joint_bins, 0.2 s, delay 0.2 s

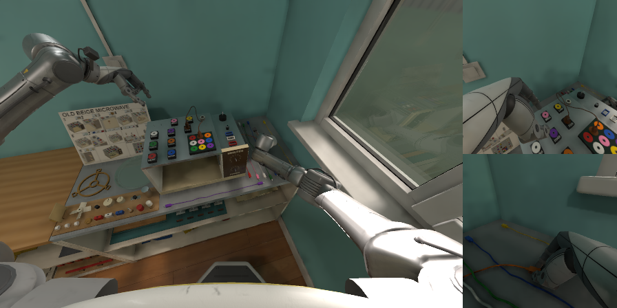R joints 46 16 -54 45 0 -56 131, 837 -206 776, 45 23 -86, 45 -89 0, 0, tips 17 39 134, 18 61 135, 7 48 70, -11 45 61. L joints 44 72 -23 111 80 -66 53, 667 325 1186, 0 -49 -87, -100 0 0, 22, tips 14 -24 134, 16 -77 136, 7 -47 80, -11 -43 71. Torso joints 787. Base. Head 0 49. Camera 134 2 1483, 66 0 -75, 0 -100 0

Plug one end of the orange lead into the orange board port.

130 131 132 137 131 120 122 0 128 124 130 127 132 130 128 128 128 128 129 128 128 128 128 128 128 128 128 53 128 128 128 128 128 128 128 128 128 128 128 128 128 128 128 128 128 128
